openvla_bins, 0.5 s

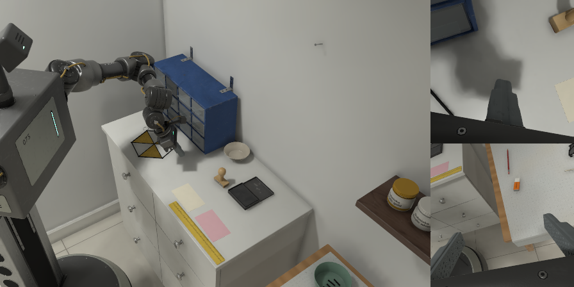R -231 506 919, 56 20 80, 55 64 -54, 110. L -137 39 1672, 45 66 60, 4 65 -76, 0. Camera 1191, 2 -76 -65

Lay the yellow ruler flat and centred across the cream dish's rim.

128 128 128 128 128 128 255 191 123 113 131 76 82 0
